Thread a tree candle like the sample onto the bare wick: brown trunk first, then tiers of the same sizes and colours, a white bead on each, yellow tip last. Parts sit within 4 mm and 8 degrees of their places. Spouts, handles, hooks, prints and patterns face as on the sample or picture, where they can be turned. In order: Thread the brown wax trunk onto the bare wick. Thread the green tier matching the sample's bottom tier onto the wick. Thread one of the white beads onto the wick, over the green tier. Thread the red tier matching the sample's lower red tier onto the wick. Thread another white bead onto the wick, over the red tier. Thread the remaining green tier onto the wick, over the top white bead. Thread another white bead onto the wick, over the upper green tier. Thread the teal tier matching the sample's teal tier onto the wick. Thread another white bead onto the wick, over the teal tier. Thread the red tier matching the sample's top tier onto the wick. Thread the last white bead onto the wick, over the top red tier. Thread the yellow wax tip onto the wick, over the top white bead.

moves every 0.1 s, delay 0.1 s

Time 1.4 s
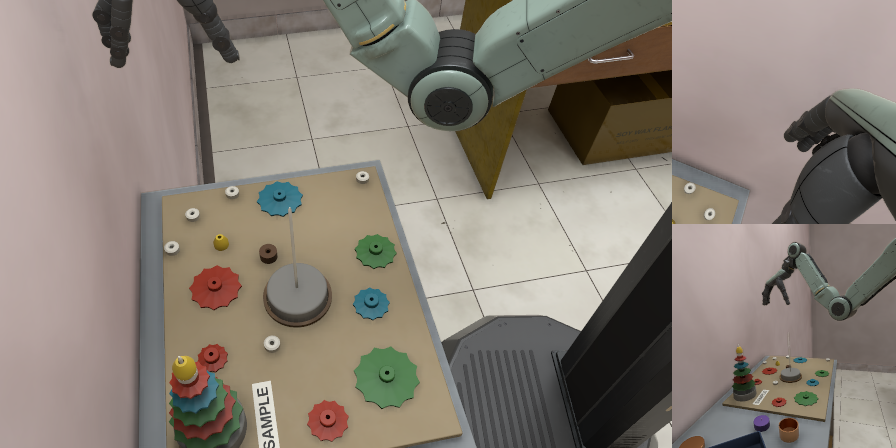C552 R451611406500600500400500498115t519487648i527625649m505626650r484626645e538617400

hold
Rm500498500
Ri497500500m500477498r500488501
Ri495500500m501448482r500451492
Ri493500499m502437455r502431465
Rm502456451r503443438
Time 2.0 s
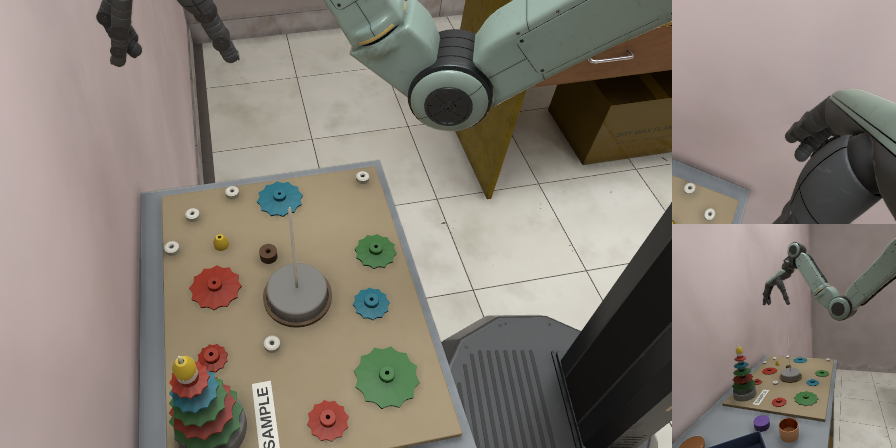C552 R451611406500600500400500498105t519487648i524625649m505597645r484605646e538617400

Rm502482466r504475446
Rr501495472
Rm500498492r500500492
Ri500501500m500500494
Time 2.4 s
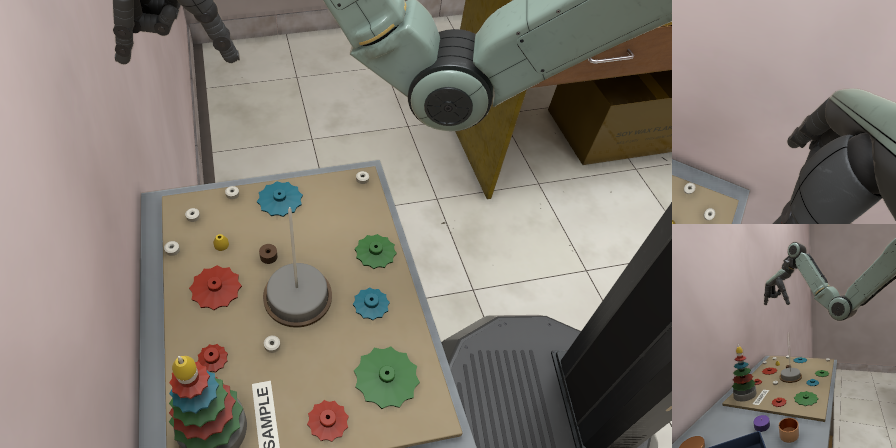C552 R451610406500600500400500498081t520487647i520621650m508553595r487549582e538617400

R501502500t500503501i500497500m500500496
R502506499t500507501i500493500
R505511498t500510501i500491500
R507516498499501500500t500511500i500491500
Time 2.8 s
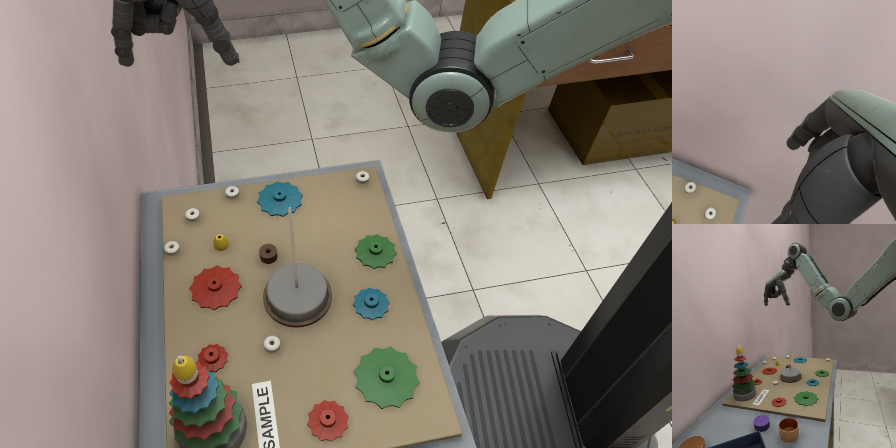C552 R452612405500600500400500498075t520490648i520616650m508553589r487549580e538618400

R509521497498502500500t500510500i500490500
R510526497497502500500t500510500i500490498
R511528496496502500500t500510500i500490492
R511528496495503500500t500510495i501490486
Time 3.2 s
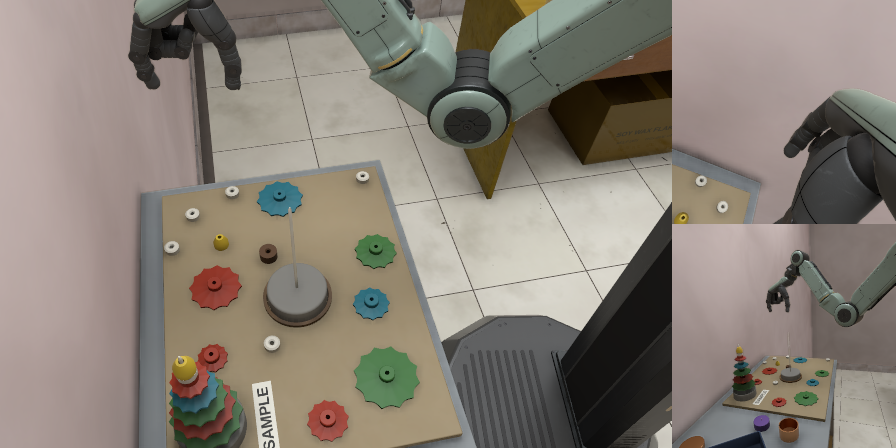C552 R455621404500600497400500500055t520504649i520603649m508553589r487549580e545624398

R511528497495503500500t501510488i502491484
R512528497494503500500t501509484i502492489
R512529497493503500500t502507485i501496495
R512529496493503501500t501505491i500497499
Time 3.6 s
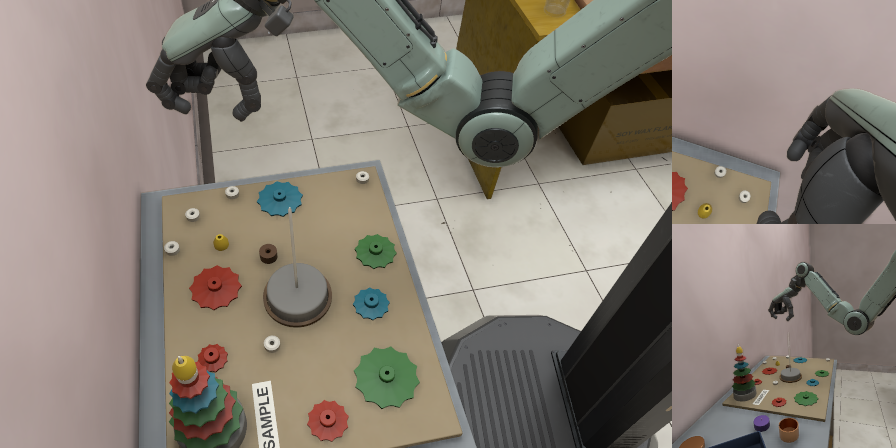C552 R460634402500599489400500505034t521518637i522589632m508553589r487549580e556632397

R511528497493503501500t500505496
R511528497493503500500t499500502
R512528496493503500500t500502501i501496499m500500499r500500499
R512529496493503501500t500499500i500500499m500500501r500499500
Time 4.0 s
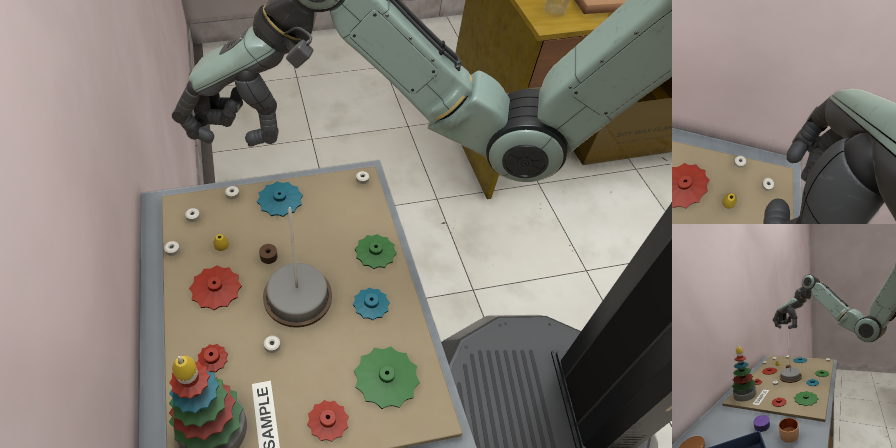C552 R465646400498598478400500510027t522524629i522586631m508553589r487549580e567638396

R511529497493503501500t501501499i500501500m500500501r500499500
R511528497493503501500t501502499
R512528496493503501500r500501500
R512529496494503501500
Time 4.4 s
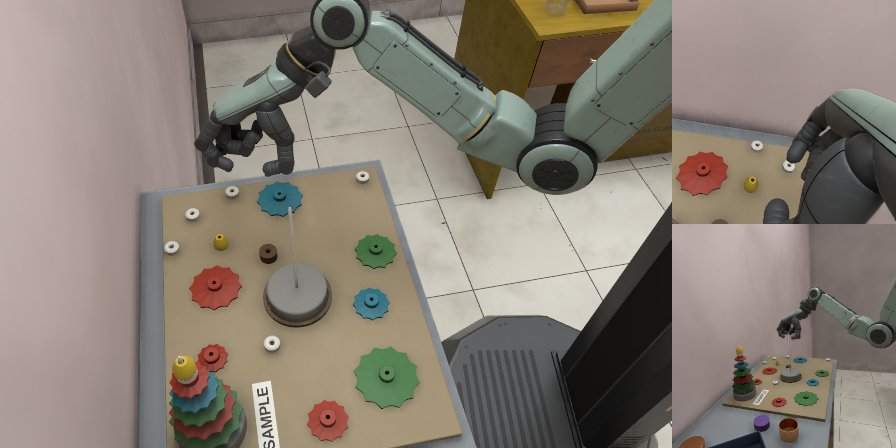C552 R470659398496595468401500514026t522525629i522586630m508552590r487548580e578642395

R511528496495503501500
R510526496495503501500
R508523497496503501500
R507519497498502501500
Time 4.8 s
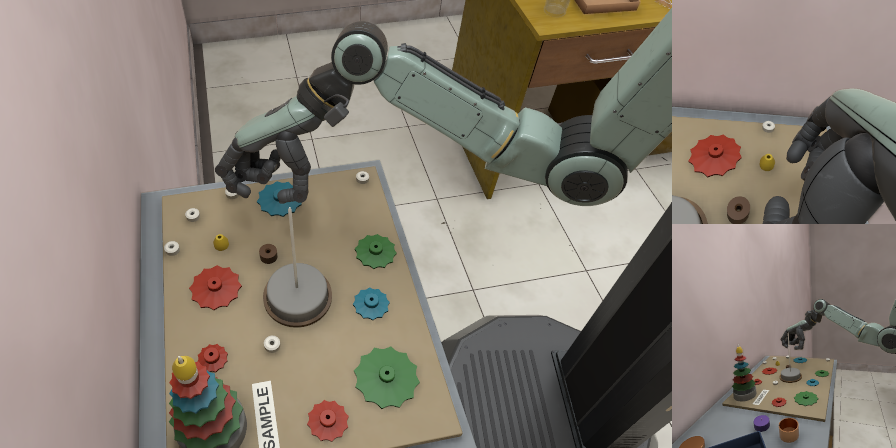C552 R475671396493591460402500519025t523526629i522586630m508552590r487549580e588645392

R505514497
R503510498499501500500
R502505499
R501502500
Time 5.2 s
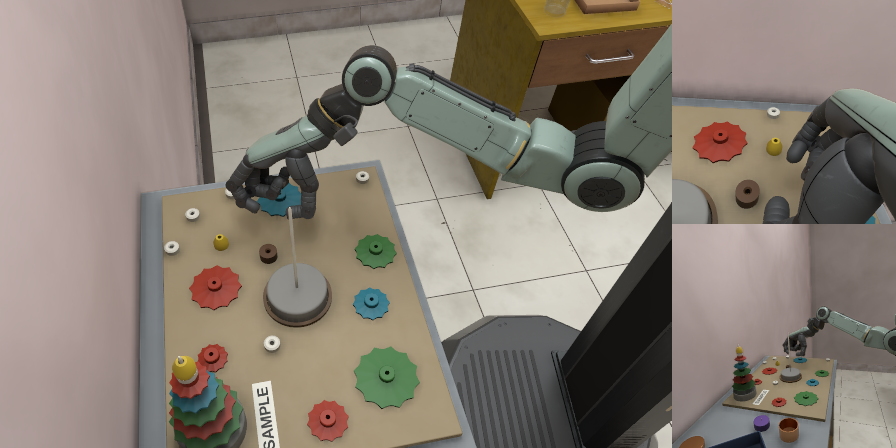C552 R477678395491590458402500521025t523526629i522586630m508552590r487549580e593646391

hold
hold
R500501499
R499504496
R498508492501500500500
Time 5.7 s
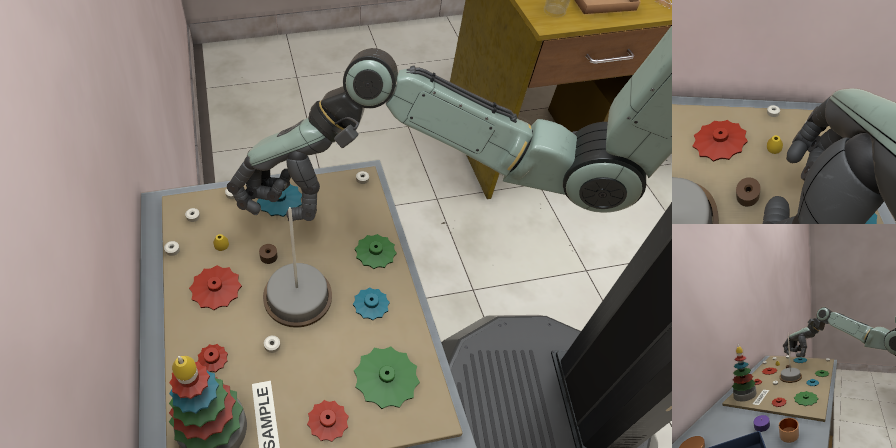C552 R477679394491590458402500521025t523526629i522586630m508552590r487549580e593646390

R496514487
R495519483
R496520484
R497519487
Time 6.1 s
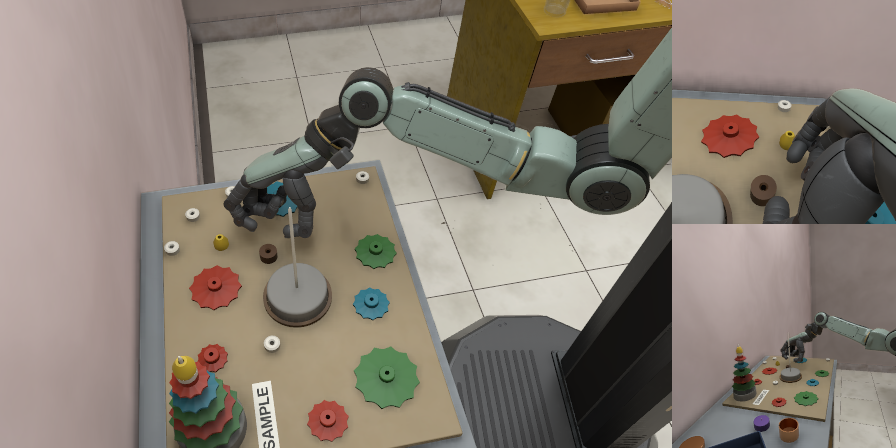C552 R476685389491590458402500521025t523526629i522586630m508552590r487549580e594646389

R498516492
R500512497
R500509500
R500507500
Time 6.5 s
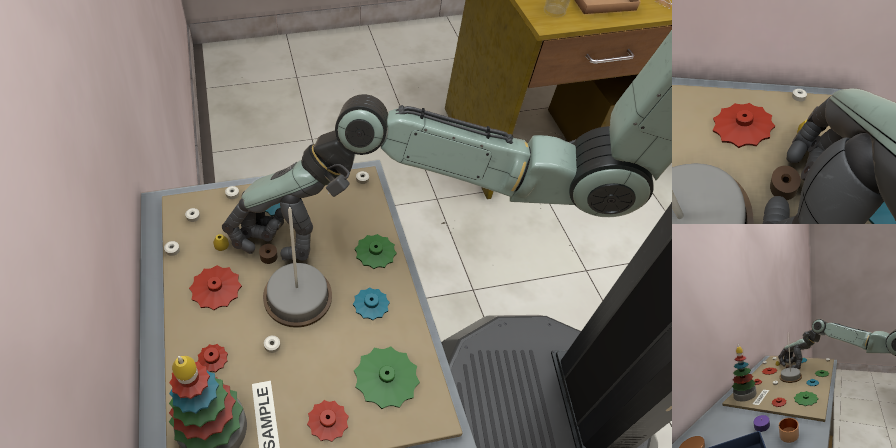C552 R475692385491590458402500521025t523526629i522586630m508552590r487549580e594646389

hold
hold
R500501500t499503500i500497500
R500500500t499505500i500495500
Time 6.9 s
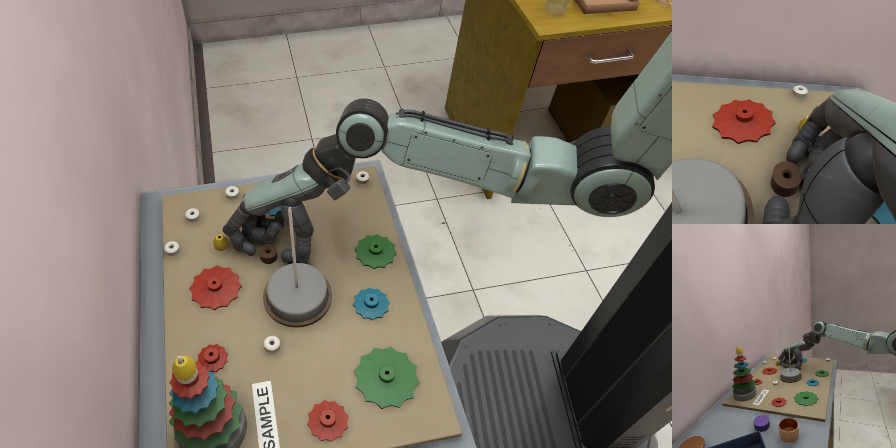C552 R475693385491590458402500521025t523526629i523586630m508552590r487549580e594646389

hold
Rt500504500i501495500
Ri501495500
Rt500502500
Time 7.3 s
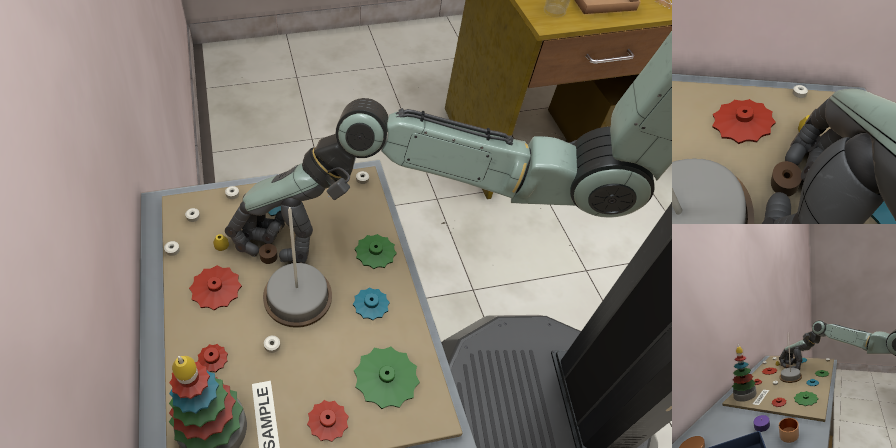C552 R475693385491590458402500521018t522530629i523581630m508552590r487549580e595646389

Rt499503500i500496500
Rt499504500i500496501
Rt499504500i500496501
Rt500502499i500498499m500500499
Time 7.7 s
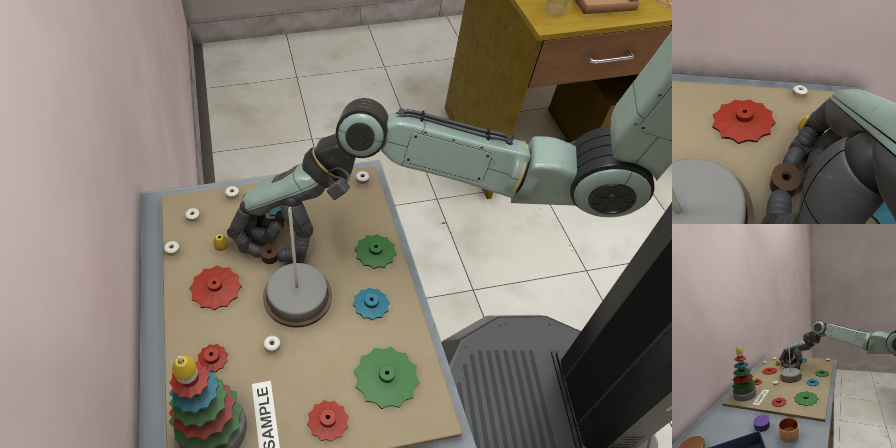C552 R475693385491590458402500521013t522533629i524576631m508552590r487549580e595646389

Rt501507497i502493496m500500496r500500497
Rt501512495i502489494r500500496
Rt501507497i501493496m500500496
Rt501504498i501495497m500500496r500500497
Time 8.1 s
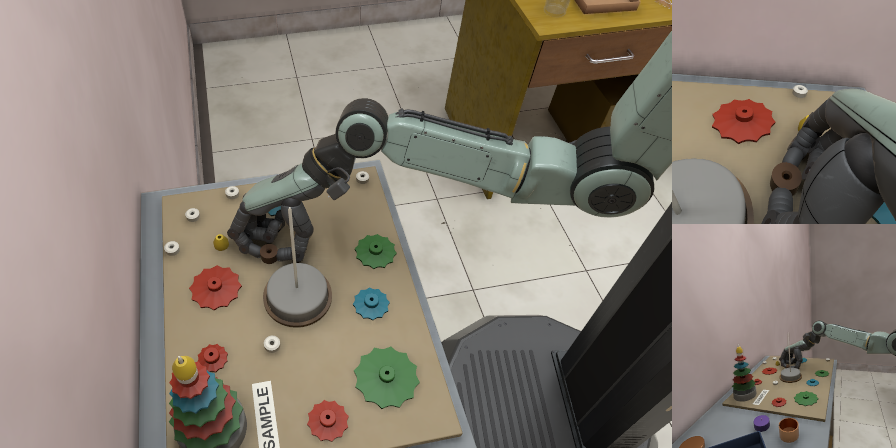C552 R475693385491590458402500521010t522535628i524575630m508553587r487549577e595646389

R500499500m500500496r500500497
R500493500m500500496r500500497
R501485501t500503499m500500496r500500497
R504474503500502500500m500500496r500501497
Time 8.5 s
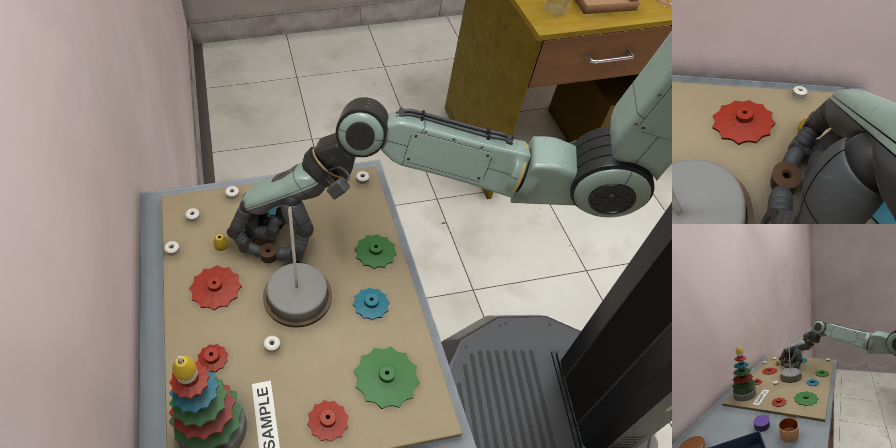C552 R475692385491590458402500521010t523536628i524576630m508553582r487549573e595646389

R507465503500503500500
R510457500500505500500i501493497m500501497r500501497
R512453496500506500500t500505498i501492497
R513452494499507500500t500507497i501490496r500501498
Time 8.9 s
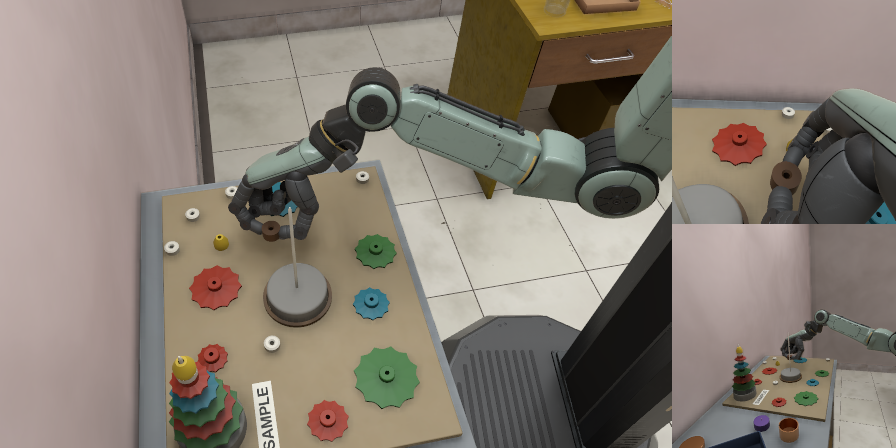C552 R478677386488590459403499526010t523535628i524576630m508553577r487550570e597646388

R514452493499508499500t500508496i501489495r499502499
R515452492500508499500t501510496i502488494
R516453491500507500500t501511495i503486493
R516456489500507499500
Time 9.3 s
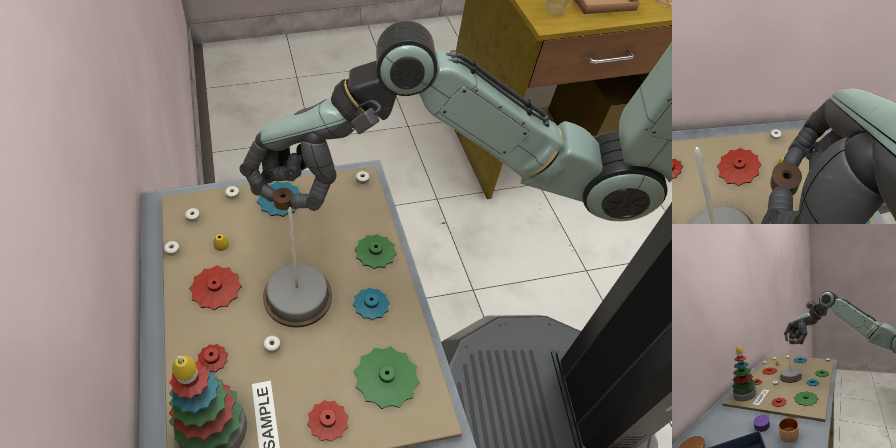C552 R484655383483590461407499538010t523535628i524575630m508554576r486552568e598646387

R516462487500507499500t501513495i503484493
R513474487499504499500
R510486489499502499500
R505494493
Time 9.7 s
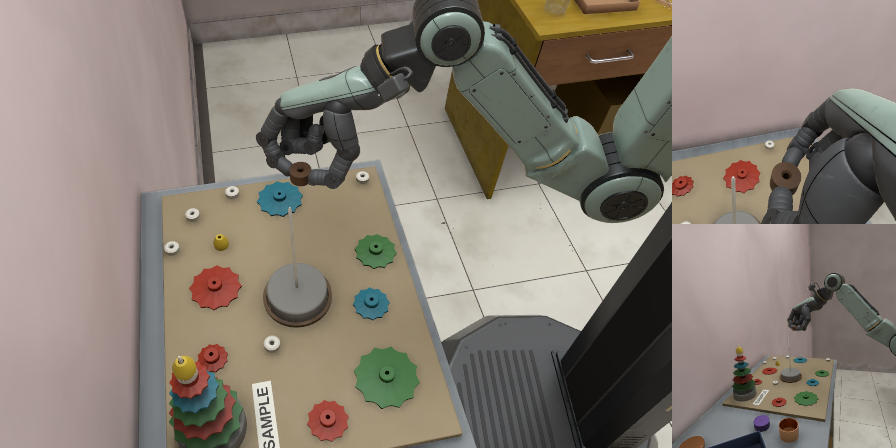C552 R491639378480590462412499547010t523535629i524575631m508554576r486552568e596646386

Rt501512495i502486493r500500499
Rt501510496i502488494m500501499
Rt501506498i501492496
R500500499t500505498
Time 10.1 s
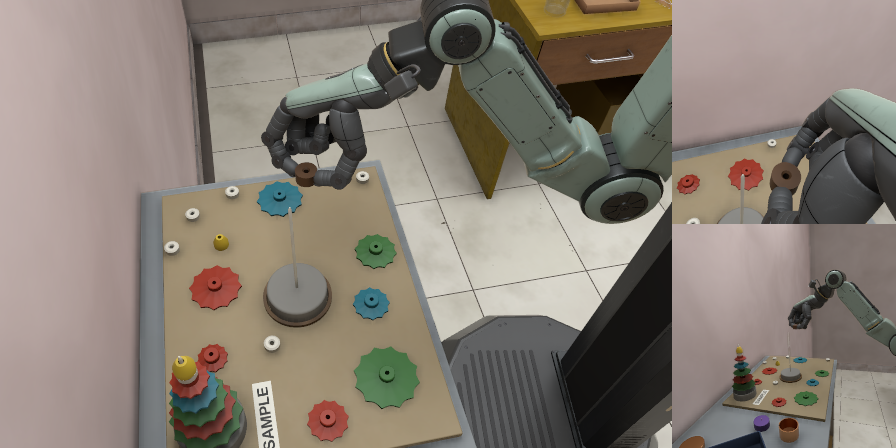C552 R492638377480590462412500548010t523535629i524575631m508554576r486552567e595646386

R498500494
R494500489
R491500483
R490500481
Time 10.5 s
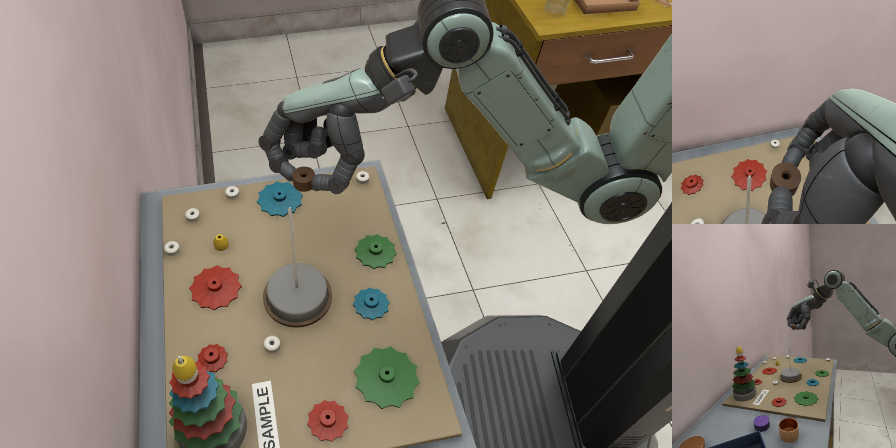C552 R491638374480590462412500547011t523535629i524575631m508555575r486552567e594646385

R492500484
R495501490
R498503495
R499505499
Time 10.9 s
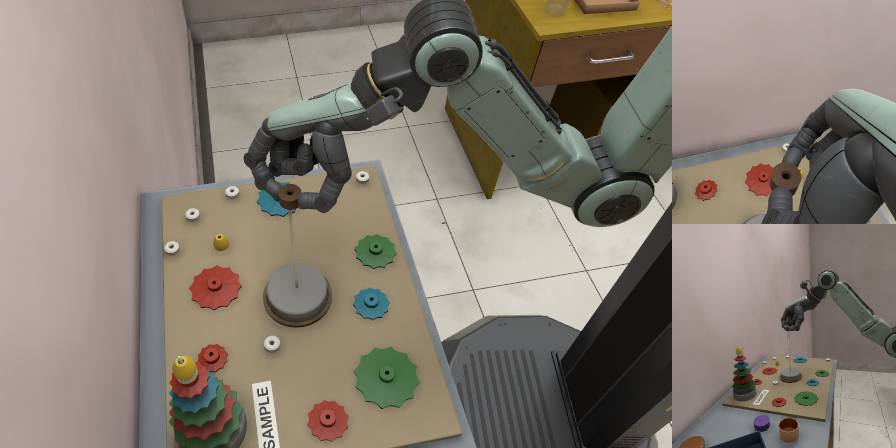C552 R487638367480590462412500547011t523535629i524575631m508555575r486552567e591646384

R500507501
R500507501
R500507500
R501507500
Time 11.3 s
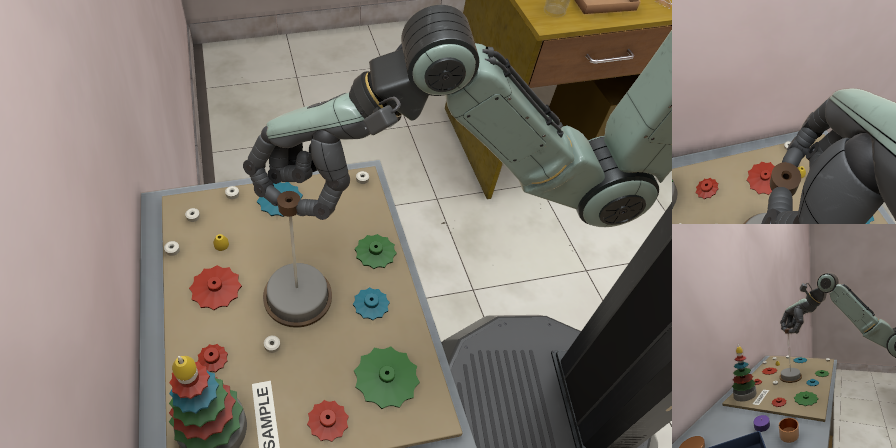C552 R487641367480590462412500547011t523535629i524575631m508555575r486552567e593646384

R500504500
R500501500
hold
R500500500
R500501500
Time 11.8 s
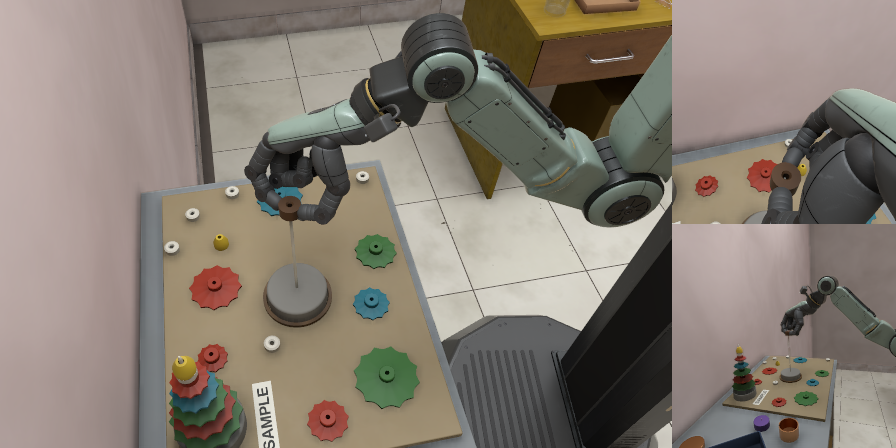C552 R487643367480590462412500547011t523535629i524575631m508555575r486552567e594646384

R500509500
R500519500
R500530500
R500539500
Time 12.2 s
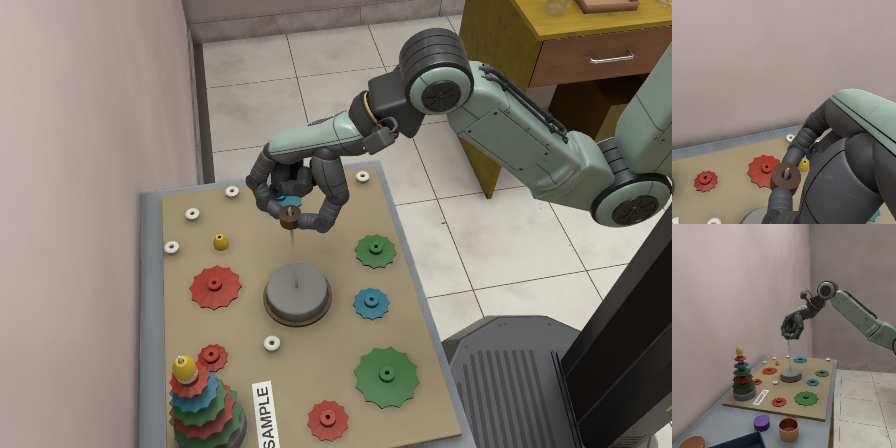C552 R487649367480590462412500547011t523535629i524575631m508555575r486552567e597646384

R501544500t501506498i501491496
R501545500t501508497i501490495
R500545501t501509496i502489494
R500543501t501511496i502487494
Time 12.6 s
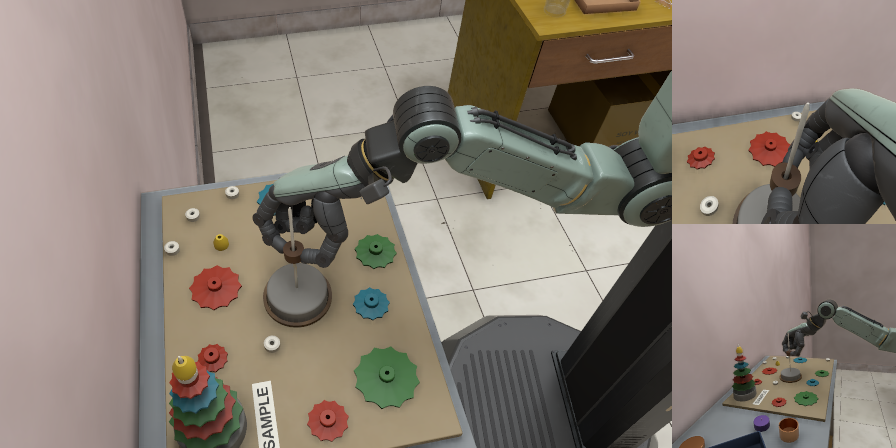C552 R487668367480590462412501547011t523535629i524575631m508555575r486552567e607647385

R500537500t502512495i503486493
R500530500t502514495i503485492
R500521500
R501514500t501511496i502488494
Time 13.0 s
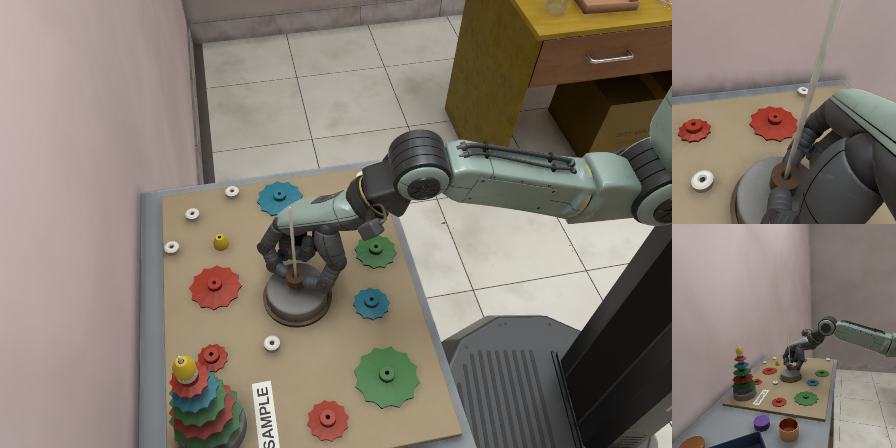C552 R487683367480590462412501547011t523535629i524575631m508555575r486552567e611647386

R501507500t500504498i501496498
R500502500t500499500i500501500
R500501500
Rt500499500
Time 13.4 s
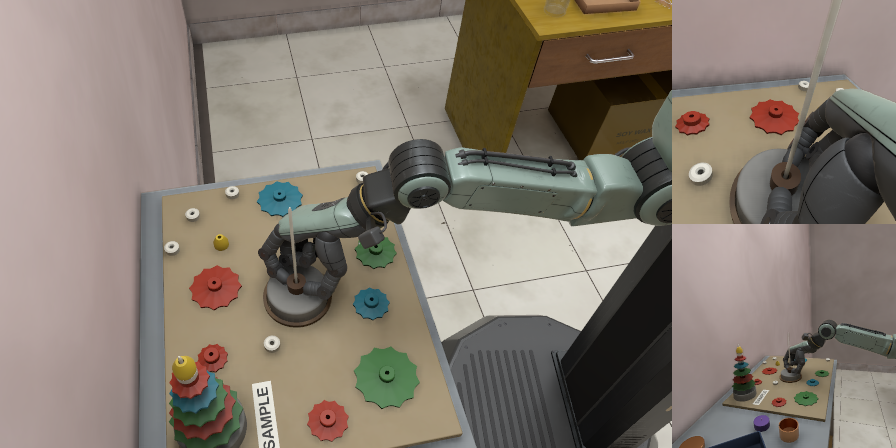C552 R487686367480590462412500547012t523534629i524576631m508555575r486552567e612647386

R500500500t500498500i500501500
R500499500t500496500i500503500
R500498500t500492502i499508500m500499504r500498504
Rt499492500i498510499m500499507r500499506
Rt499496499i499507499m500500507r500499506
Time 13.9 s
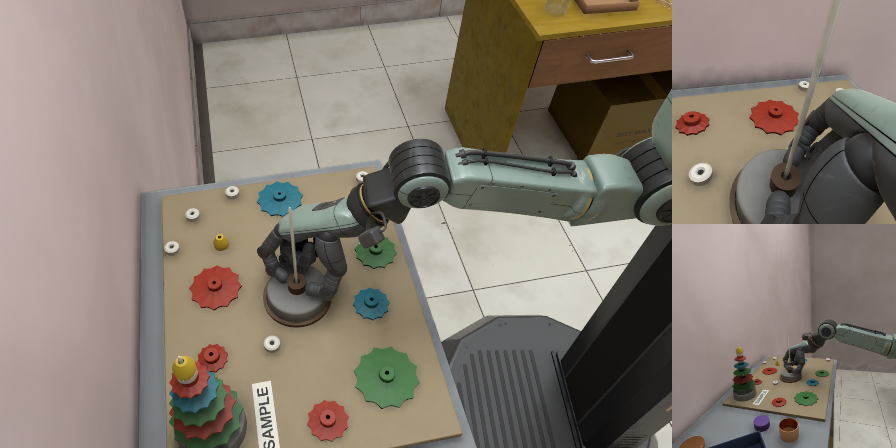C552 R487686367480590462412500547019t523529629i524580631m508554576r486551568e612647386

Rt499500499m500500507r501499507
R500500501m500499506r501499506
R503497505500502500500t500501500m500499505r500498505
R506494508500504500500i500499500m500499503
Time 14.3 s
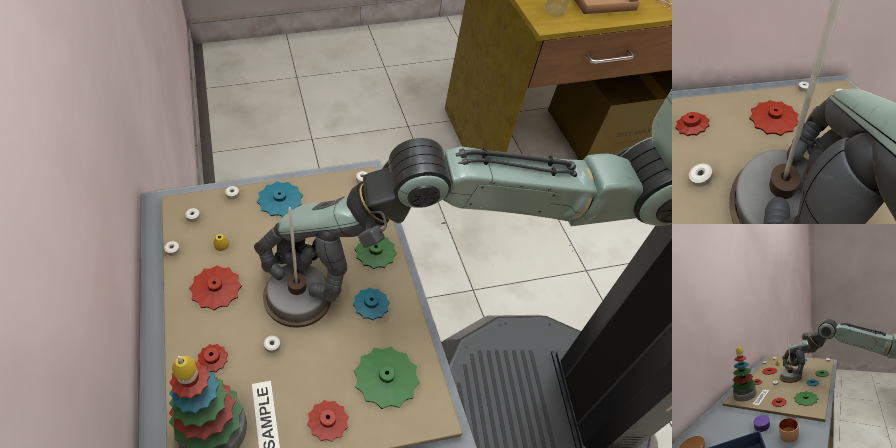C552 R487686367480590462412500547026t522526629i523587630m508553586r487550577e612647386

R508491508501508500500m500500502
R510489505501512500500t500502500
R511488502500514500500t500504500i500496501
R512488499501515499500t500504499i500497499m500500499
